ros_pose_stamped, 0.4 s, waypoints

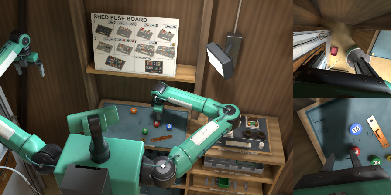R 559 -179 69, 16 0 -99, -98 11 -16, 46. L 499 478 342, 0 0 -100, 0 -100 0, 110. Base. Camera -673 -312 1387, 71 12 -69, 15 -99 -2
right_pose: {position: {x: 0.5587, y: -0.1795, z: 0.0685}, orientation: {x: -0.667, y: 0.741, z: -0.054, w: 0.059}}
right_gripper: {position: 0.0462}
left_pose: {position: {x: 0.4994, y: 0.4777, z: 0.3416}, orientation: {x: 1.000, y: 0.000, z: -0.001, w: 0.000}}
left_gripper: {position: 0.1100}
base: {forward: 0.0000, left: 0.0000, turn_left: 0.000}

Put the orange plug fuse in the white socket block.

right_pose: {position: {x: 0.6056, y: -0.0532, z: 0.0388}, orientation: {x: -0.772, y: 0.632, z: -0.055, w: 0.051}}
left_pose: {position: {x: 0.4995, y: 0.4782, z: 0.3413}, orientation: {x: 1.000, y: 0.000, z: -0.001, w: 0.000}}
base: {forward: 0.0000, left: 0.0001, turn_left: 0.000}
